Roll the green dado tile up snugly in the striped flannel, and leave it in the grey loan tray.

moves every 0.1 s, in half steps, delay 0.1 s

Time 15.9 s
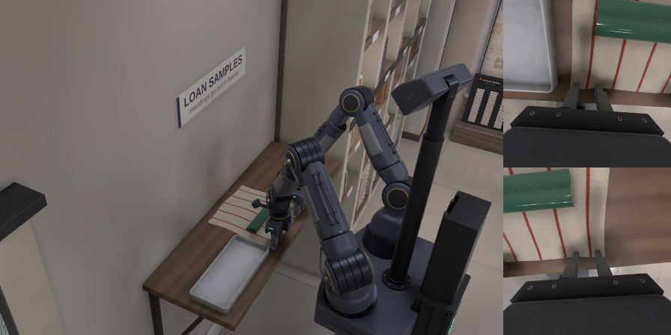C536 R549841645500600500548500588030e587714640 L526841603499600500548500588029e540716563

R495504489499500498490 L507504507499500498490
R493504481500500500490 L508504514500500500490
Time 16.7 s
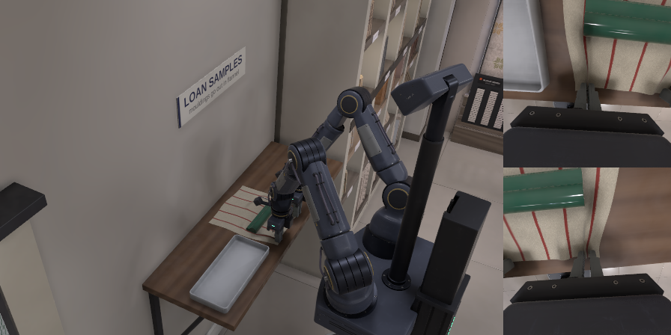C536 R547841642500600500548500588003e585714638 L528841606499600500548500588002e541717564

L502504496499500498500
hold
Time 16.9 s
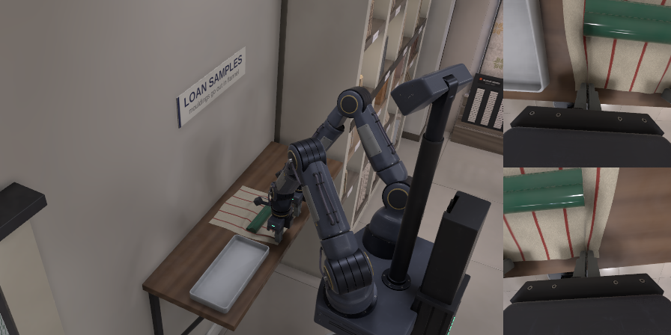C536 R547841642500600500548500588002e585714638 L528841606499600500548500588002e541717564

hold
R498486501500500500500 L496486500500500500500
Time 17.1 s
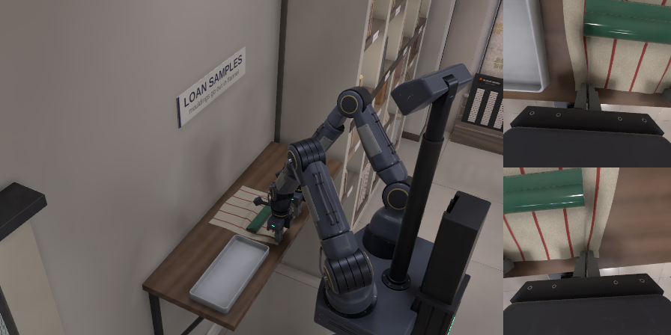C536 R547841642500600500548500588002e585714638 L528841606500600500547500588002e541717564

R490468504501500502500 L489468505
R479448511502500503500 L475448513502500503500
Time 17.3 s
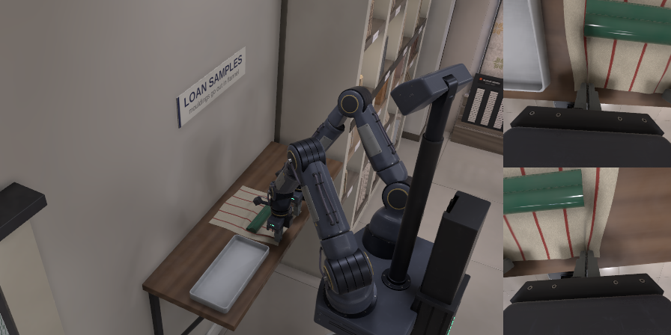C536 R546839642500600500548500588002e586714638 L527839606500600500547500588002e541717564

R467442515502500503500 L466444517503502505500
R454448524503500505500 L452448525503502505500
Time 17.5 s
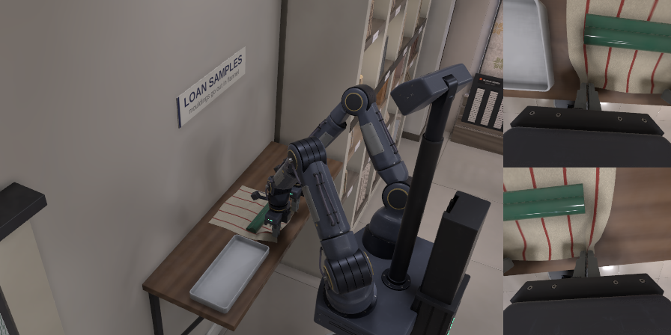C536 R544834644499600501548500588002e589712637 L524834608498600501547500588002e541715562

R442462528503500505500 L443460530503500505500
R439480531503500505500 L438478533503500505500
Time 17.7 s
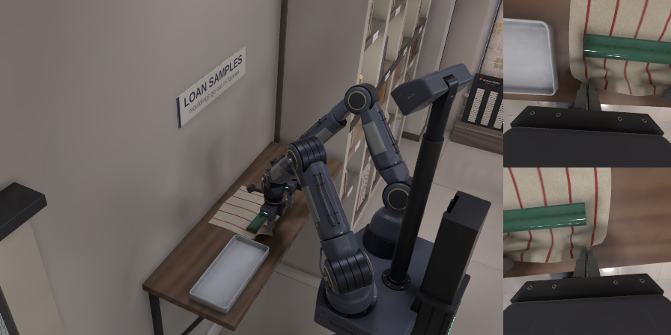C536 R539829646497600502548500588002e590710637 L519829611497600502548500588002e540713560

R437490534502500508500 L434490534504500507500
R438508533502500508500 L437508532504500507500
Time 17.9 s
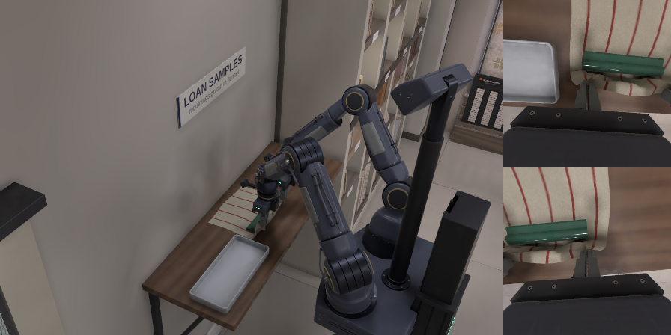C536 R532827650495600503548500588002e589711637 L512827615495600503548500588002e538714560

R440518532503500505500 L442520531503500505500
R452526525502500503500 L452526525502500503500
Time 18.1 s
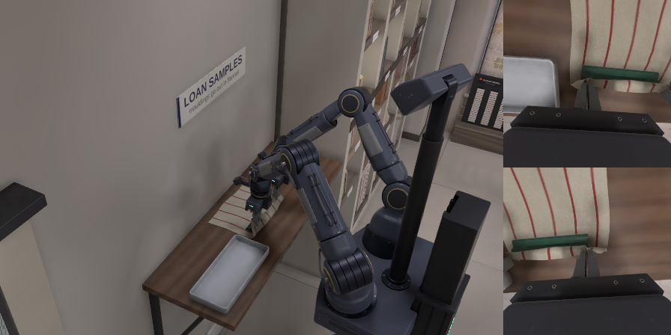C536 R525829654492600504548500588002e586714639 L506828618493600504548500588002e536717561

R466524517502500503516 L466524517502500503516
R485514507 L485512507
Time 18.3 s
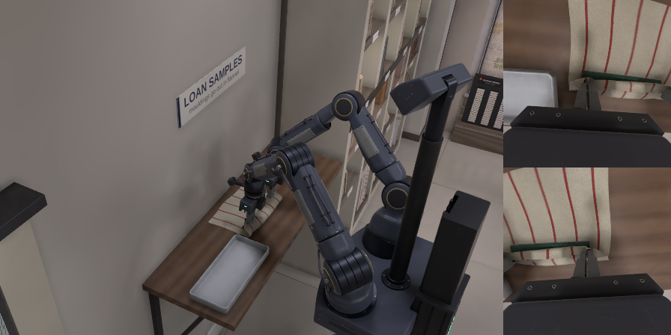C536 R520831656492600504548500588002e582718640 L501831621492600505548500588002e533721564

L496504500
hold
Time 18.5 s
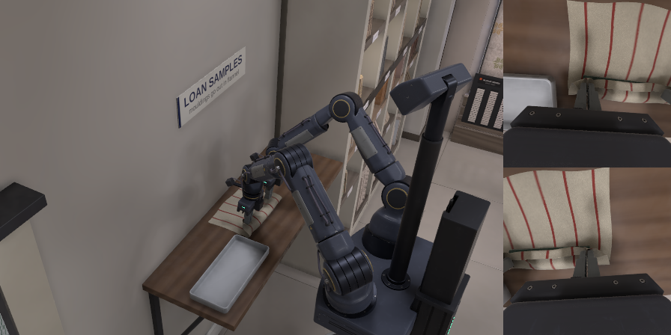C536 R519833657491599505548500588008e580720641 L499833621491599505548500588002e532723565

hold
R499498498 L502498499
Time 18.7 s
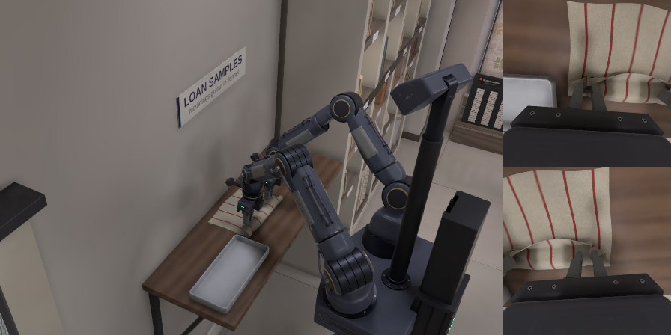C536 R519833657491599505548500588018e580720641 L499833621491599505548500588018e532723565

R496498500 L498498501
R478498514502500503500 L477498509502500503500
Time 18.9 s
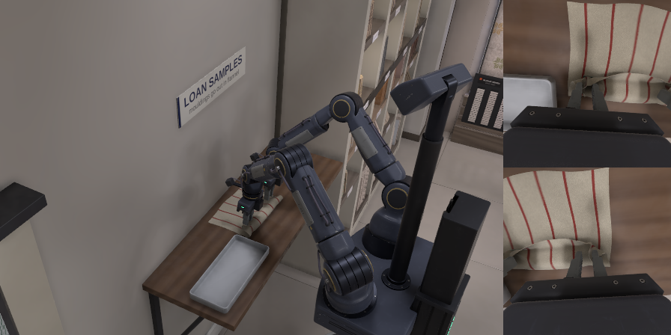C536 R519833657491599505548500588018e580720641 L499832621491599505548500588018e532723565

R457498529503500505512 L450498519503500505512
R434496545506500510500e477538516 L423498528505500511500
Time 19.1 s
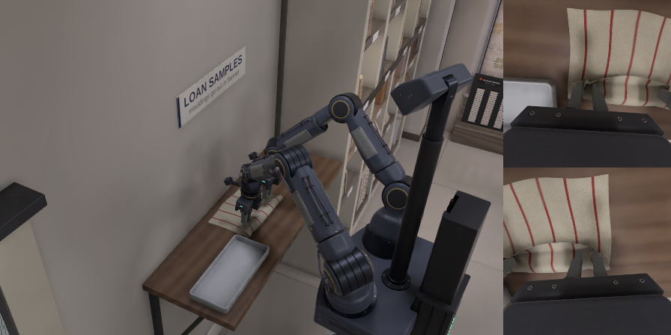C536 R516833659490599506548500588018e579721641 L496832623489599506548500588025e532724565

R417498556509500515500 L407498536507500515500
R411500562510500517500 L402500539510500517500
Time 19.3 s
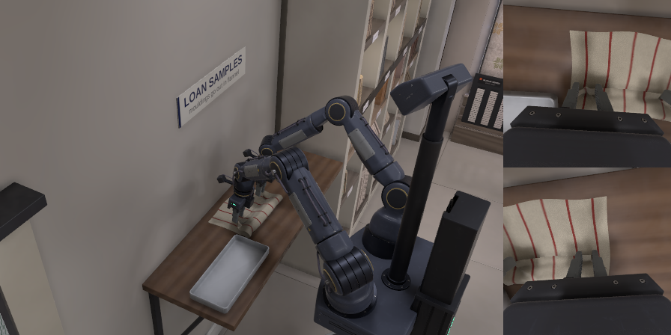C536 R508832664486599508548500588025e577725642 L488832626485599507548500588030e529727566

R414508558510500517500 L403508536510500517500
R432522546508500516500 L423522528509500515500
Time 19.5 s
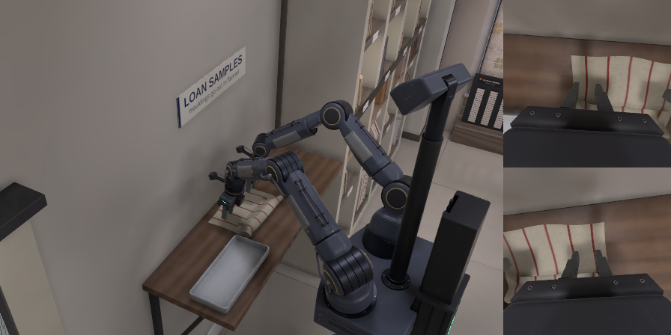C536 R499833671480597511548500588030e574730644 L477833631480597511548500588030e526732568

R455536530505500511500 L450536519506500510500
R477536516504500507500 L475536509504500507500
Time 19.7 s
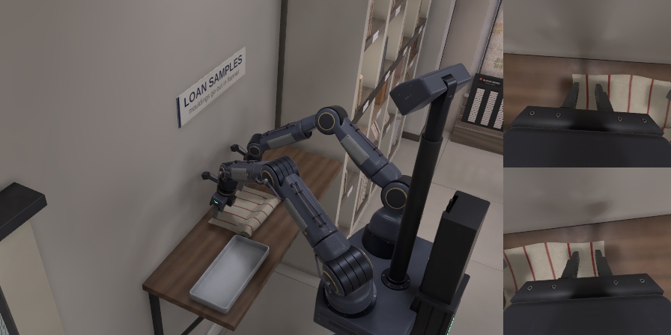C536 R493836675475596513548500588030e570736645 L470836633475596513548500588030e524738570

R490528504 L490528504503500505500
R500514500502500503500 L499514498
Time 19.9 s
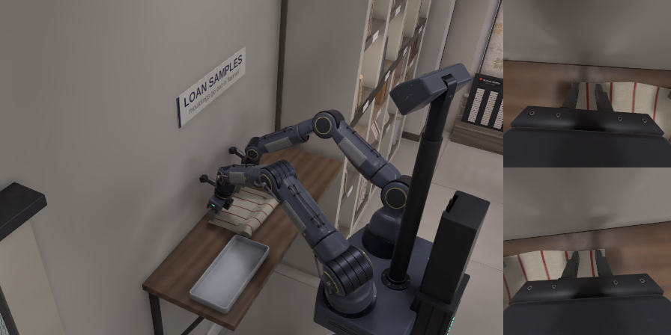C536 R490840677474596514548500588030e568740646 L468839634474595514548500588030e523742571

hold
hold
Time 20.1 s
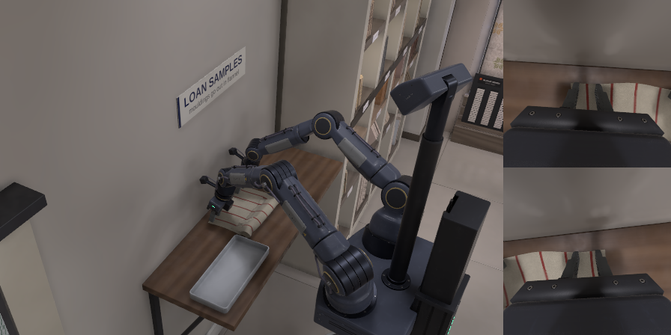C536 R490840677473595515548500588030e568741646 L468840635473595515548500588030e523743571

R500504493500500500490 L504504502500500500490
R497504488500500500490 L507504507500500500490
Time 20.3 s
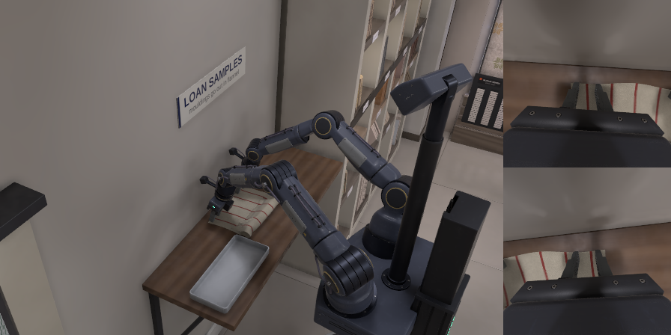C536 R490840677473595515548500588030e568741646 L468840635473595515548500588030e523743571

R493506481500500500490 L510504513500500500490
R492506479 L511504514
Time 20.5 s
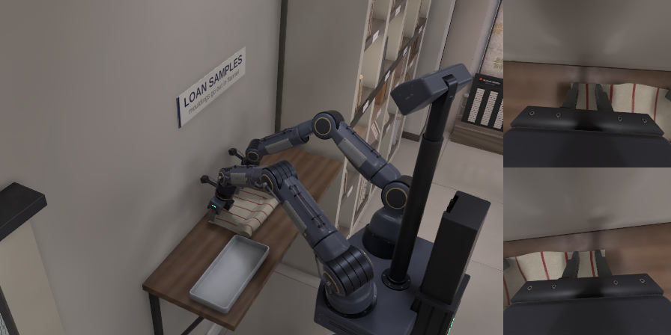C536 R490840676472595515548500588022e568741645 L468840636472595515548500588030e523743572

R495506484499500498490 L509504511499500498490
R499506491499500498490 L507504503499500498490
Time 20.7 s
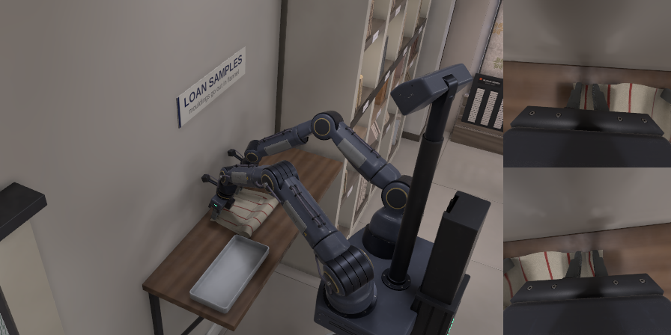C536 R489840674472595515548500588020e567741644 L469840637472595515548500588020e524744573

R501506494499500498490 L504502500500500500490
L504502500500500500490
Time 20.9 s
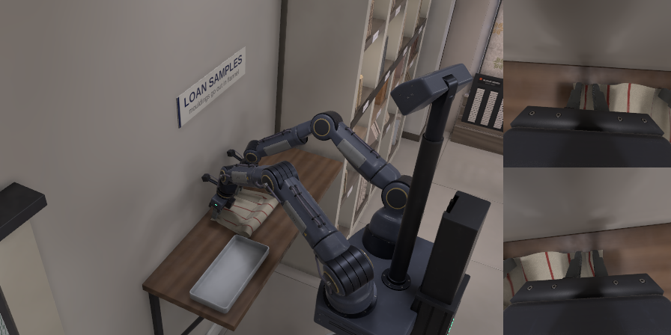C536 R488840674473595515548500588019e566741644 L469840638473595515548500588016e524745573

R504504495500500500494 L502504499500500500495
R504504495500500500495 L502504499500500500495
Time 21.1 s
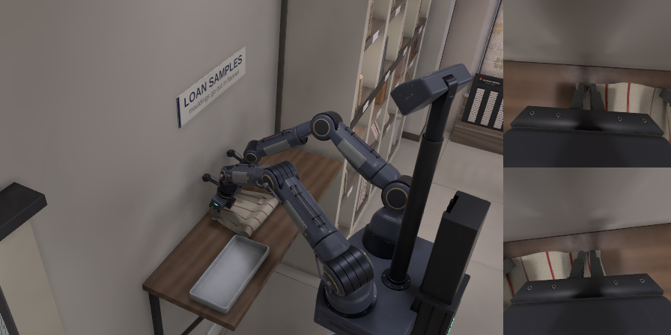C536 R488840674473595515548500588004e566741644 L469840638472595515548500588010e524745573

R503506498 L502502496500500500495
hold
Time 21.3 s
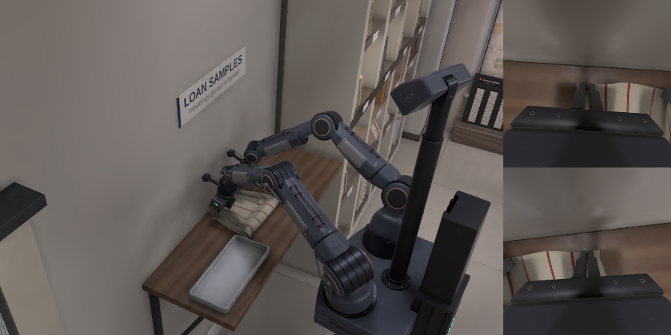C536 R488840674472595515548500588003e566741644 L469840638472595515548500588004e524745573

L502504496
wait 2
R512488493 L512488493
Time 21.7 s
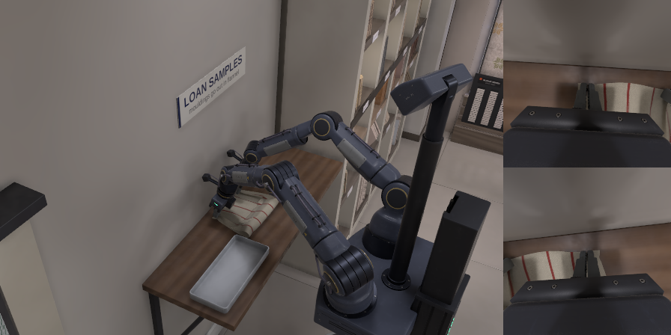C536 R488840674472595515548500588003e566741644 L469840638472595515548500588004e524744573

R525470487500500500500 L522470486500500500500
R537450480501500502500 L537450480501500502500
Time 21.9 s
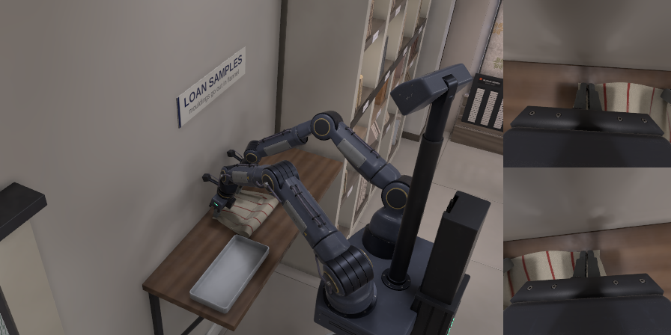C536 R489840673473595515548500588002e567740644 L470840637472595515548500588003e525743573

R547442473502500503500 L547440473502500503500
R554444466502500503500 L556444468502500503500
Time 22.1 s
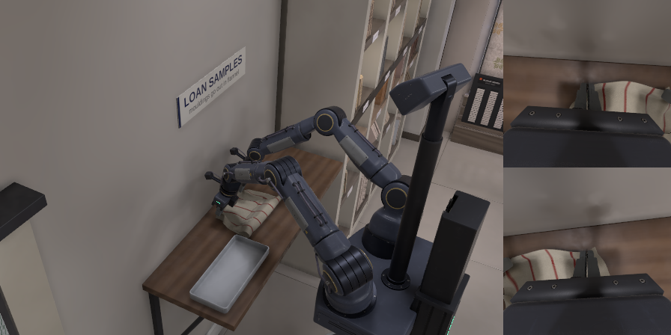C536 R492835672472595515548500588002e570734643 L473835636472595515548500588003e527737572

R561456465502500503500 L559456466502500503500
R564466463502500503500 L564466463502500503500
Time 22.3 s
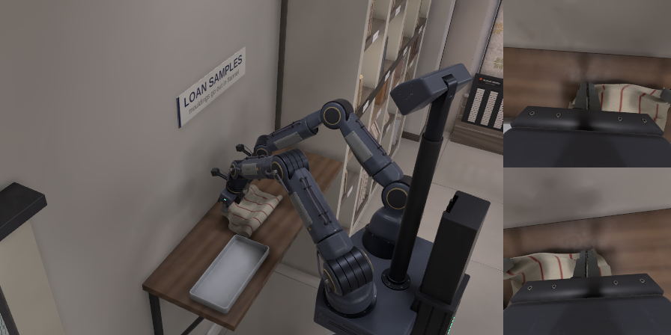C536 R498829669471594516548500588002e575726641 L479829633470594516548500588003e532729569

R569474463502500503500 L567476464502500503500
R571484459502500503500 L569486460502500503500
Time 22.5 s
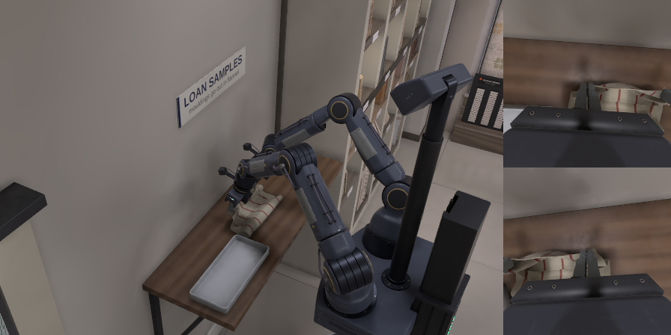C536 R504826665469594517548500588002e579719638 L485825629469594517548500588003e537722567

R572494460502500503500 L571496459502500503500
R572506460502500503500 L571504459502500503500
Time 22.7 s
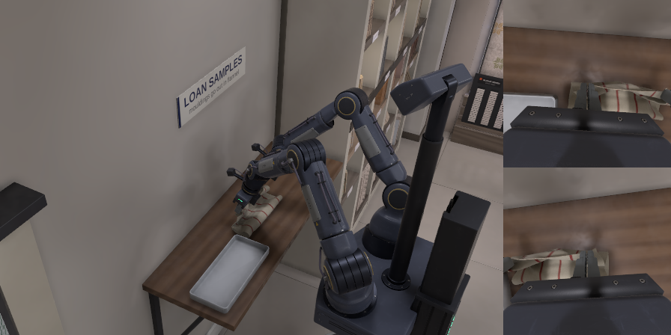C536 R512824661468593518548500588002e584713635 L492824625468593518548500588003e542717565

R572512460502500503500 L572510460500500504500
R569518460502500503500 L572518460500500504500
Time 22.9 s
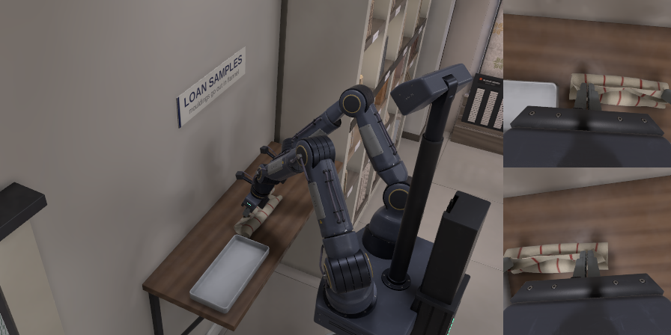C536 R519824657467592518548500588002e587709632 L499824621467592519548500588003e549714564

R567520461 L569522463
R556520468 L554522466501498502500
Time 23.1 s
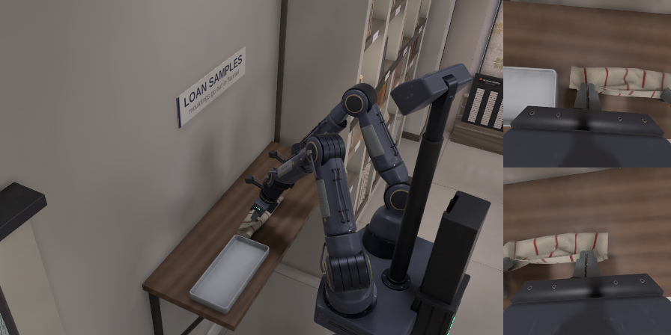C536 R526826653465592519548500588002e587707628 L507826617465592519548500588003e556712565

R541516475501500502531 L541516475501498502531
R522510486 L522508486
